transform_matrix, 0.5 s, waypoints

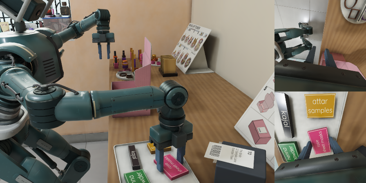R 524 -454 819, -1 -1 -100, 93 38 -1, 57. L 333 257 969, -2 -17 -98, 100 -9 0, 30. Base. Camera 386 -1012 1259, 8 93 -36, 99 -10 -3
right matrix: -0.378 0.926 -0.008 0.524 0.926 0.378 -0.006 -0.454 -0.003 -0.010 -1.000 0.819; gripper: 0.057
left matrix: 0.091 0.996 -0.019 0.333 0.981 -0.093 -0.172 0.257 -0.173 -0.002 -0.985 0.969; gripper: 0.030
base: 0.000 0.000 0.000

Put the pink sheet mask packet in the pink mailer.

right matrix: -0.378 0.926 -0.007 0.524 0.926 0.378 -0.006 -0.453 -0.003 -0.009 -1.000 0.880; gripper: 0.053
